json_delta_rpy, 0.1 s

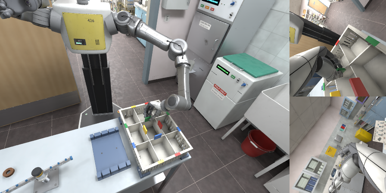R 560 -68 694, 73 67 14, 68 -72 -9, 104, tips 9 -10 133, 25 112 135, 7 113 135, -11 113 131. L 556 350 110, 17 -39 -91, 95 30 5, 7, tips 16 -37 135, 26 -59 134, 7 -60 136, -11 -61 131. Camera 1061 145 787, -70 21 -68, 20 97 10

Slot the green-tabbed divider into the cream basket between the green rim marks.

{"left": {"position": {"x": -1.0, "y": -0.5, "z": 17.7}, "grip": 0.12, "thumb": {"thumb_x": -1.0, "thumb_y": 4.0, "thumb_z": -0.1}, "index": {"index_x": 0.0, "index_y": -5.0, "index_z": -0.1}, "middle": {"middle_x": 0.0, "middle_y": -4.3, "middle_z": 0.1}, "ring": {"ring_x": 0.0, "ring_y": -3.2, "ring_z": -0.2}}}
